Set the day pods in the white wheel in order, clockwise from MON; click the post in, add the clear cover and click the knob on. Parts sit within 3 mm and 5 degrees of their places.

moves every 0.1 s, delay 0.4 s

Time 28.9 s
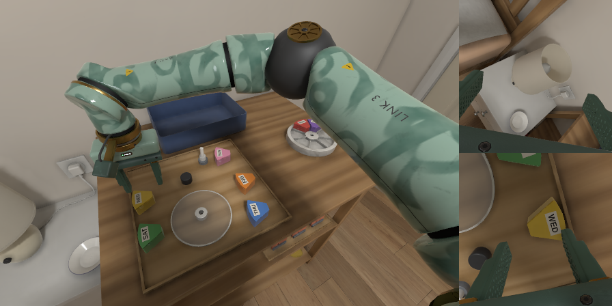C543 R450589319500600500407500464056e522523318 L365516242445566551529458586110e402504145 E475543

hold
R501508499501499500500
R501515498
R500517498
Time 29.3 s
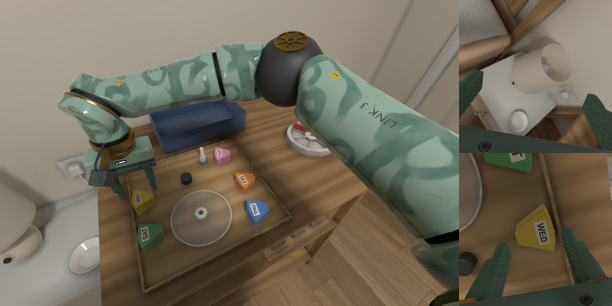C543 R448592317500600500408500461056e520524318 L365516242445566551529458586110e402504145 E475543

R500515500
R501509500
hold
hold
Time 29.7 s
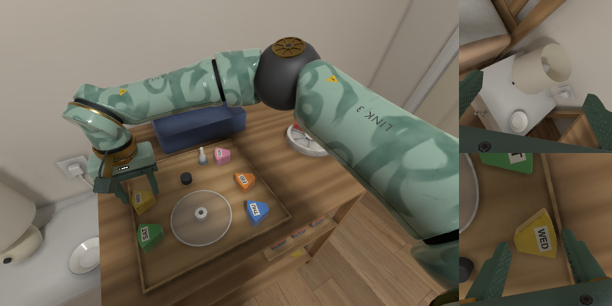C543 R448596317500600501408500460056e519526318 L365516242445566551529458586110e402504145 E475543

hold
R500499500500500500488
hold
hold
R500499499500500500497
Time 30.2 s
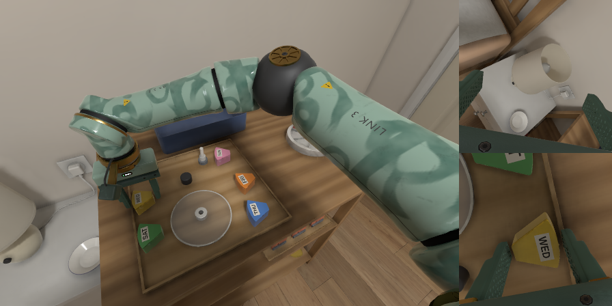C543 R448600317500600501408500460056e519529318 L365516242445566551529458586110e402504145 E475543

R500494499
R501485500500501500496
R508477504501507501508
R521470511502515503500
R536472519504522507500
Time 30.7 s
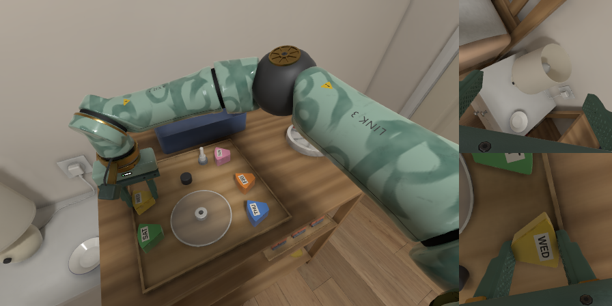C543 R448599317500600501408500460045e519528318 L365516242445566551529458586110e402504145 E475543

R546480526506529510500
R552487529507534512500
R554492531507537514500
R555495530505539513500
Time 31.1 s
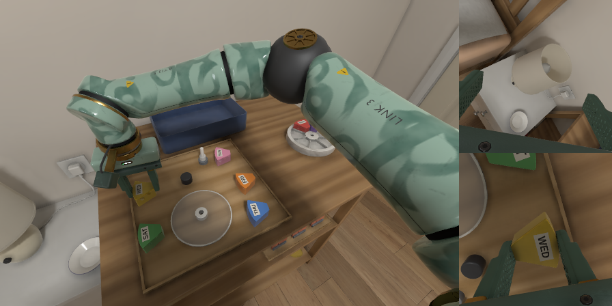C543 R452591319498600503405499470045e525523320 L365516242445566551529458586110e402504145 E475543

R554498529502540511500
R553499528500541509500
R553500527497542508500
R552500525496542507500
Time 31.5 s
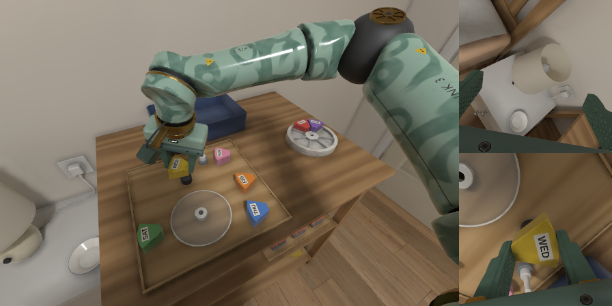C543 R473584331483597517403481516045e554520326 L365516242445566551529458586110e402504145 E475543

R552500525495542507500
R552499525496541507500
R551499525497541507500
R551500525498541508500
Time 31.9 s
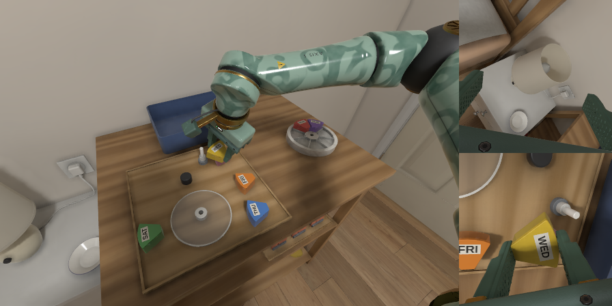C543 R496584343482594528433468567045e578523324 L365515242445566551529458586110e402504145 E475543

R551500525498541508500
R553499525496541508500
R554499525494541507500
R555500524491540505500
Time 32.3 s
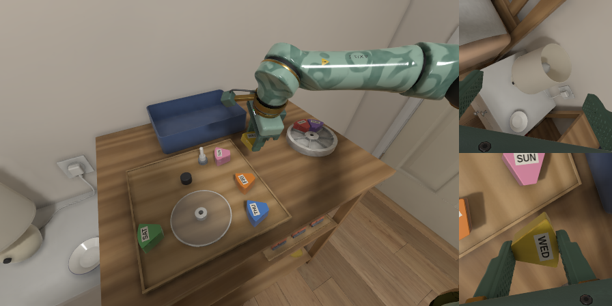C543 R518583354489594531489468594045e594528318 L365515242445566551529458586110e402504145 E475543

R555501524487538504500
R555501523485536503500
R554502523485534503500
R549503521488528502500
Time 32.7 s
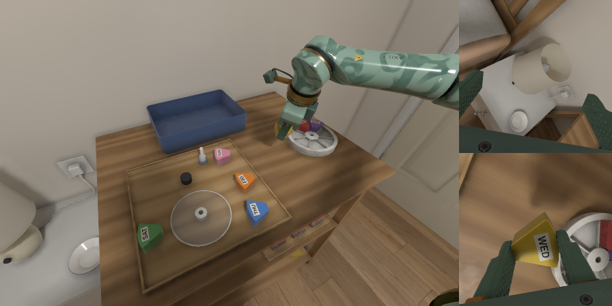C543 R541583365496595530549476584045e605531311 L365515242445566551529458586110e402504145 E475543

R541505518492521501500e492497506
R529506514496515500500
R517505509499509499500
R509505504500504499500
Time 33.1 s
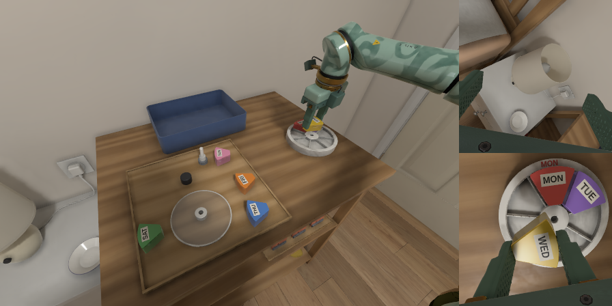C543 R565584375501600509587494548045e606532310 L365515242445566551529458586110e402504145 E475543

hold
hold
R500499500
hold
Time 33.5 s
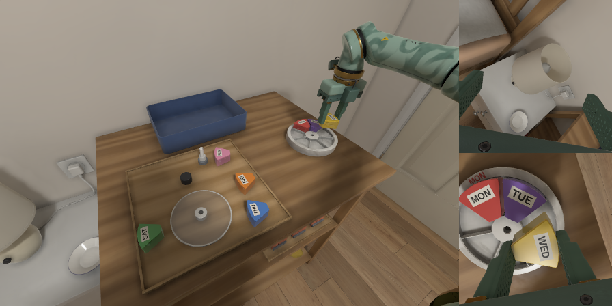C543 R578587381501600501597498525045e603532312 L365515242445566551529458586110e402504145 E475543

R500501500
R499503500
R499504500499500500500
R499505500
R500506500
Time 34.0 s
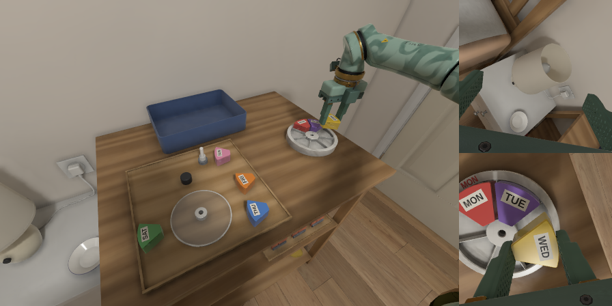C543 R579587381502600501597498525045e603532312 L365515242445566551529458586110e402504145 E475543

R500505500499501500500
R500505500
R500505499500500500500
R501505499
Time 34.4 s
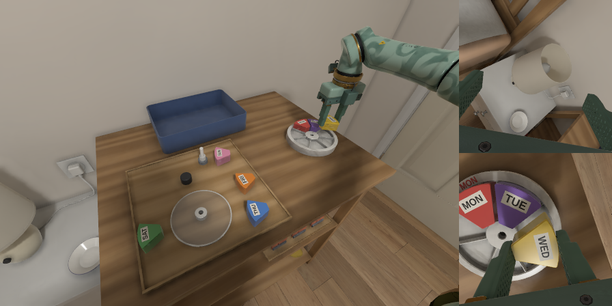C543 R579589381502600500597498525045e602533313 L365515242445566551529458586110e402504145 E475543

R501505499
R500506500
R500505500
R500505500
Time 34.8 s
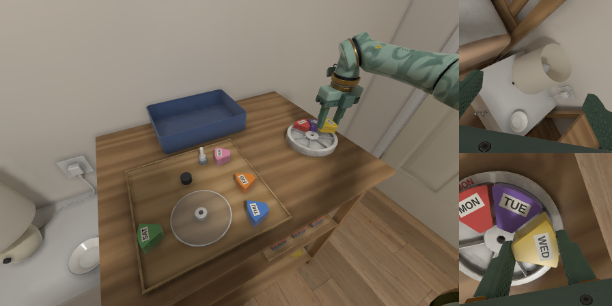C543 R579592381502600499597498524045e602534313 L365515242445566551529458586110e402504145 E475543

R500505499
R500505499
R500505500
R500503500
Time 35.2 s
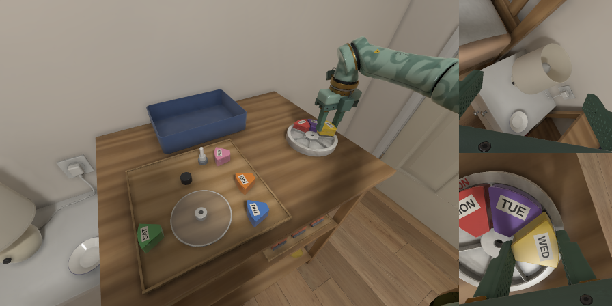C543 R579594381502600499597498524045e602535313 L365515242445566551529458586110e402504145 E475543

hold
hold
R501500499500500500511
hold
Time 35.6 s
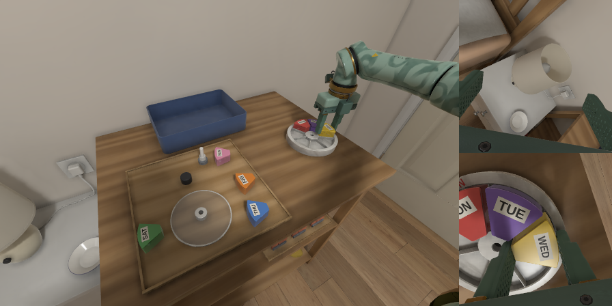C543 R579597381502600499597499524045e602536313 L365515242445566551529458586110e402504145 E475543

hold
hold
R500496500
R500487500
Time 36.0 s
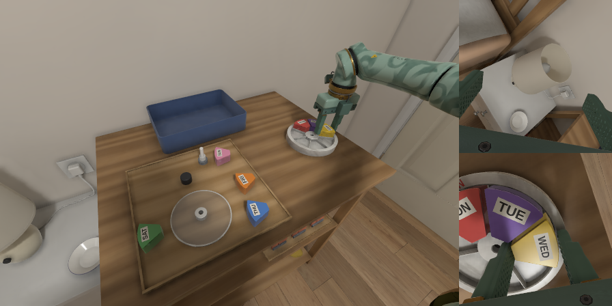C543 R579597381502600499597498524056e602536313 L365515242445566551529458586110e402504145 E475543

R495479495502494500500
R485477484506483499500
R477480475510473498500
R473486471514466496500
R471492471516463495500
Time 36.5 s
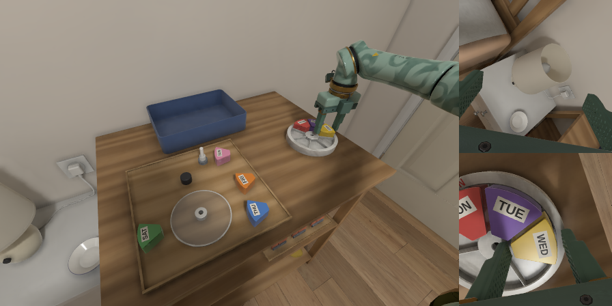C543 R579595381502600499597498524056e602535313 L365515242445566551529458586110e402504145 E475543

R471495471515462493500
R472496472511462492500
R473497472506461491500
R473499471502460490500
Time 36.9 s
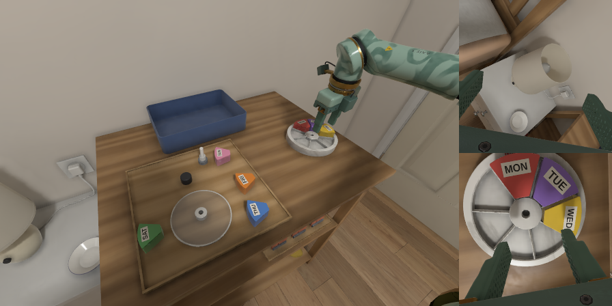C543 R571587373503599514582489556056e611533306 L365515242445566551529458586110e402504145 E475543

R474500471500460490500
R474500470499460490500e497494504
R474499471499460490500
R474499471499460490500
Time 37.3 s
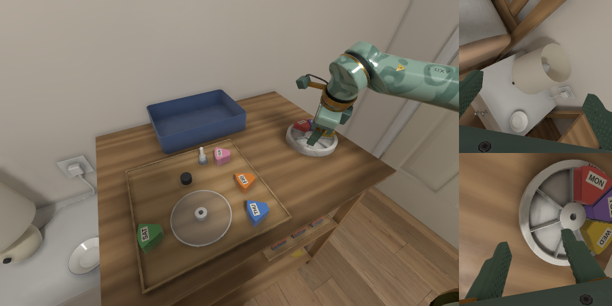C543 R558585360501595532537470588056e616535300 L365515242445566551529458586110e402504145 E475543

R475500471499460490500
R475500471500460491500
R474500470499460491500
R474501469497461491500
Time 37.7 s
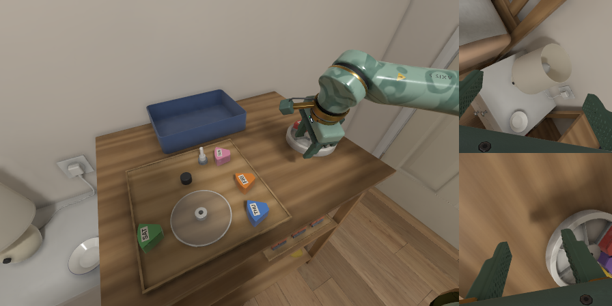C543 R547585348497595532477469592056e615533301 L365515242445566551529458586110e402504145 E475543

R473502467493460491500e479485517
R473503466490461491500
R473504465488463492500
R473506465488466493500
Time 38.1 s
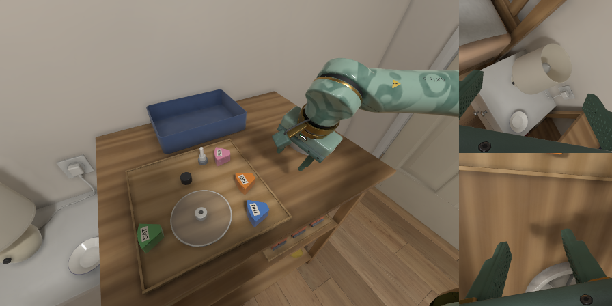C543 R536585336493596528425477562056e611531306 L365515242445566551529458586110e402504145 E475543

R475508468490471494500
R480510474493477496500
R488511484496485498500
R494510492498492500500
